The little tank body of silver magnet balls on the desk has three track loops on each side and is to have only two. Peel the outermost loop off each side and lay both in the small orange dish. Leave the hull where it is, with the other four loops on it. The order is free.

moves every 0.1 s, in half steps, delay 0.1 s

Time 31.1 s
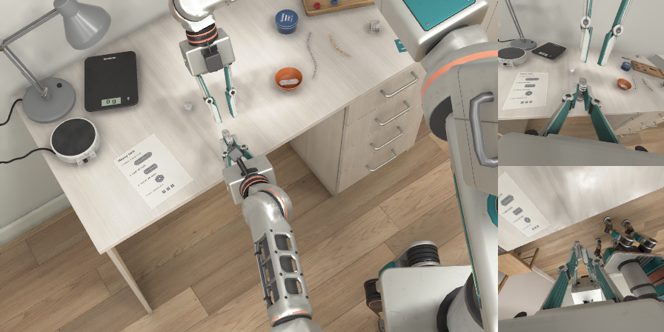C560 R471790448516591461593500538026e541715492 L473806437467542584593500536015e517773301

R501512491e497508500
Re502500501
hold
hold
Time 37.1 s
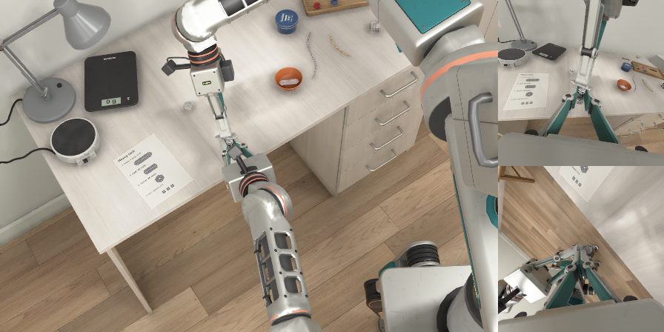C560 R471798443515590460498541591000e540721493 L473804438467543584593500536015e516773301

hold
R499494502500500500536
R498488506
R497482508
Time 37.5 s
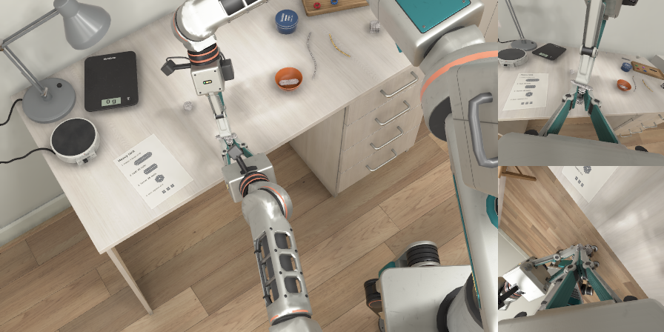C560 R471797443515590460496541591000e540721493 L473804438467543584593500536015e516773301

R497484508
R499488504
R499494502
hold
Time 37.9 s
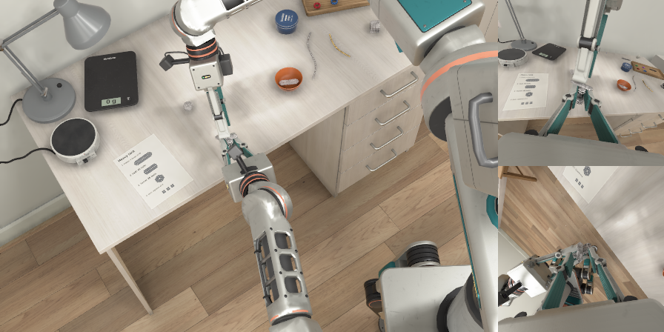C560 R470795444515590460496541591036e540720493 L473804438467542584593500536015e516773301

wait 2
R501502498501504498500
R501504496501510496500
R502506494503516492500
R500506493504520491500
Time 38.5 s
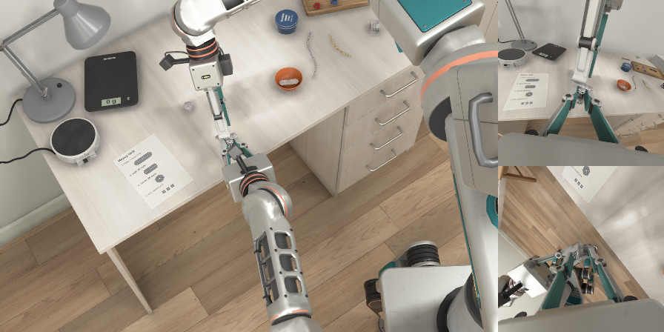C560 R470795444515590460498541591036e540720493 L473804438467542584593500536015e516773301

R501504496504518491500
R501504496503514492500
R501502498501510496500
R501502498502508497500
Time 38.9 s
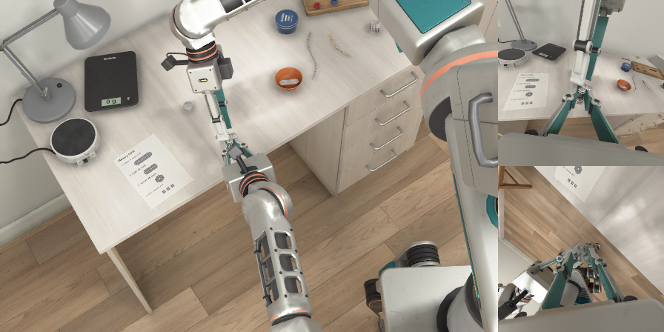C560 R471796443516590460510539592036e539719493 L473804438467542584593500536015e516773301

R501502498502508497500
R501502498502508497500
R500504497
R501504498501506498500
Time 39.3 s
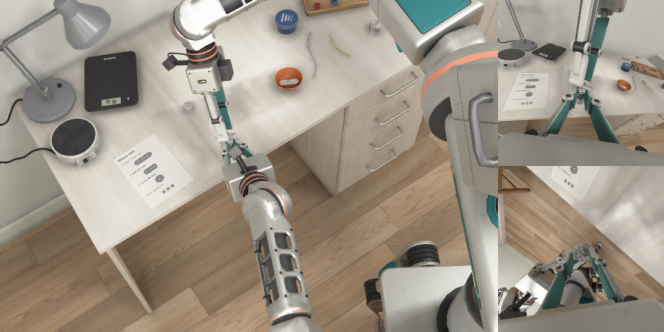C560 R471796443516591460515537592036e539719492 L473804438467542584593500536015e516773301

R501508496
R504510495
R502510497
R501506498
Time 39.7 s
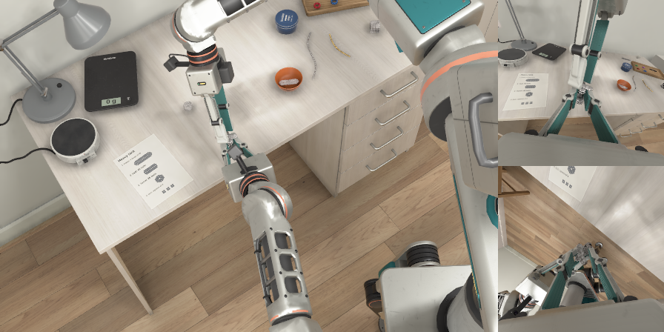C560 R471797442515591461518537591036e539719492 L473804438467542584593500536015e516773301

hold
hold
R500500500498502499464
hold
hold
